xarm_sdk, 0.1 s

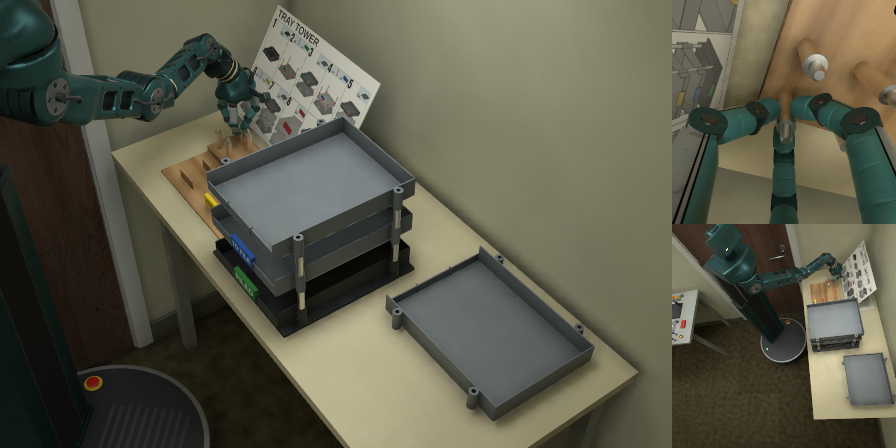R 287 558 64, 0 0 -100, -86 -51 0, 12, tips 0 -13 153, 13 8 153, -13 8 153. Base. Camera 695 -1142 1363, -7 73 -68, 100 10 0
arm.set_servo_cartesian([287.1, 557.7, 64.4, 179.9, 0.2, -59.3])
arm.set_gripper_position(70)
arm.move_thumb(0.0, -12.7, 152.7)
arm.move_index(13.1, 7.5, 152.9)
arm.move_middle(-13.4, 7.7, 152.7)
base.move(0.0, 0.0, 0.0)

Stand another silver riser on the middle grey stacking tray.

arm.set_servo_cartesian([287.1, 557.8, 64.1, 179.9, 0.1, -59.3])
arm.set_gripper_position(0)
arm.move_thumb(0.0, 0.3, 145.9)
arm.move_index(-3.3, -1.6, 142.6)
arm.move_middle(3.0, -1.5, 142.4)
base.move(-0.1, 0.0, 0.0)
